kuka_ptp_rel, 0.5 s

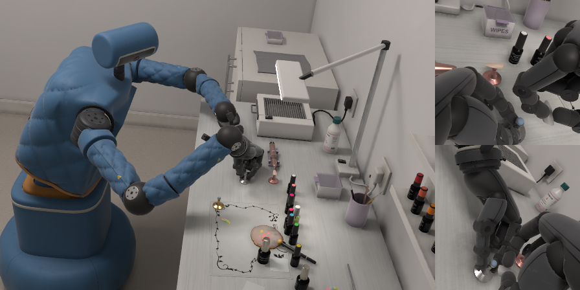R joints 98 55 -35 90 93 -87 -23, 688 -324 55, 10 8 -99, 60 79 12, 0, tips 17 35 107, 25 55 109, 6 45 65, -13 42 58. L joints 122 -15 -86 58 70 -51 104, 691 -290 16, -13 -74 -66, -97 -3 22, 0, tips 18 -38 123, 24 -57 124, 6 -44 66, -13 -42 58. Torso joints 20. Camera 562 -1590 941, 2 85 -53, 100 3 9

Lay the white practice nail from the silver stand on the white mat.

R: PTP_REL {A1 -4.47, A2 11.29, A3 3.03, A4 -1.08, A5 -2.19, A6 0.22, A7 4.22}
L: PTP_REL {A1 -0.01, A2 0.07, A3 -0.02, A4 0.06, A5 0.01, A6 0.04, A7 0.01}
L: GRIP(10.4)
L: SET_thumb({thumb_x -0.4, thumb_y 12.6, thumb_z 0.1})
L: SET_index({index_x 1.1, index_y -13.5, index_z 0.2})
L: SET_middle({middle_x 0.0, middle_y 0.0, middle_z 3.1})
L: SET_ring({ring_x -0.2, ring_y 0.3, ring_z 2.9})
